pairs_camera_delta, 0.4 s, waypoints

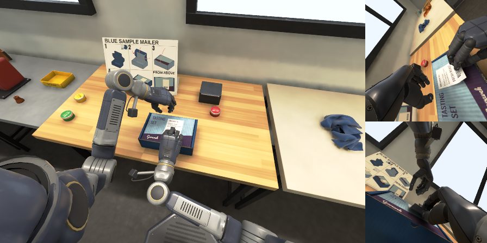R -50 54 628, 13 -32 94, 10 -94 -33, 0, tips 15 42 123, 21 53 125, 4 53 124, -13 48 121, -27 51 109. L -78 -49 661, 4 40 92, -99 15 -2, 24, tips 15 -27 124, 21 -66 125, 4 -66 125, -13 -67 121, -27 -69 109. Base. Camera 1429, 0 -62 -79

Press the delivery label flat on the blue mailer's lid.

R: position x=+0 y=+0 z=+0 thumb thumb_x=+1 thumb_y=+6 thumb_z=-2 index index_x=+0 index_y=-4 index_z=-2 middle middle_x=+0 middle_y=-4 middle_z=-2 ring ring_x=+0 ring_y=+1 ring_z=+0 little little_x=+0 little_y=+0 little_z=+0 | L: position x=+40 y=+37 z=+20 grip=+1 thumb thumb_x=+0 thumb_y=+0 thumb_z=+0 index index_x=+0 index_y=+0 index_z=+0 middle middle_x=+0 middle_y=+0 middle_z=+0 ring ring_x=+0 ring_y=+0 ring_z=+0 little little_x=+0 little_y=+0 little_z=+0
